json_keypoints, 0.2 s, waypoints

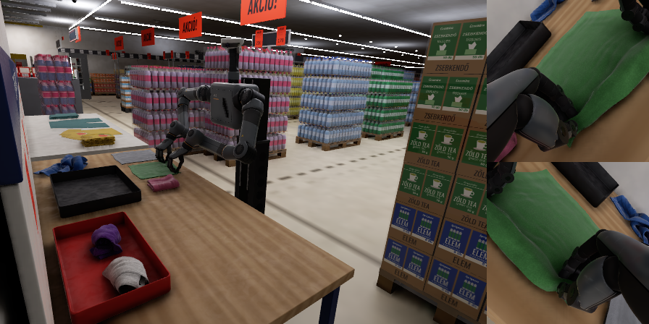R 382 -231 19, -1 0 -100, 98 21 -1, 4, tips 18 40 121, 25 59 124, 6 61 123, -13 56 121. L 392 -42 18, 0 0 -100, -95 31 0, 2, tips 18 -40 121, 25 -58 124, 6 -59 123, -13 -56 121. Base. Camera 1008 1384 537, -58 -76 -29, -80 60 4
{"right": {"points": [382.4, -231.0, 138.7, 370.1, -233.7, 18.8, 393.1, -228.9, 18.6], "thumb": [18.0, 39.9, 121.4], "index": [24.6, 59.4, 124.0], "middle": [5.6, 60.6, 123.5], "ring": [-13.4, 56.4, 121.5]}, "left": {"points": [392.2, -41.7, 137.8, 381.6, -38.2, 17.8, 402.6, -45.1, 17.8], "thumb": [17.5, -40.3, 120.9], "index": [24.5, -58.4, 123.8], "middle": [5.6, -59.2, 123.1], "ring": [-13.4, -56.2, 120.9]}, "base": [0.0, 0.0, 0.000]}

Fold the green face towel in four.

{"right": {"points": [382.5, -230.9, 140.7, 371.8, -233.4, 20.8, 391.4, -229.2, 20.6], "thumb": [18.1, 47.0, 119.0], "index": [23.6, 51.3, 122.0], "middle": [5.6, 55.5, 122.7], "ring": [-13.4, 55.1, 120.5]}, "left": {"points": [392.6, -42.1, 137.8, 382.6, -38.6, 17.9, 401.6, -44.8, 17.8], "thumb": [18.5, -49.6, 118.4], "index": [23.5, -49.5, 121.2], "middle": [5.6, -55.1, 122.6], "ring": [-13.3, -53.2, 120.9]}}
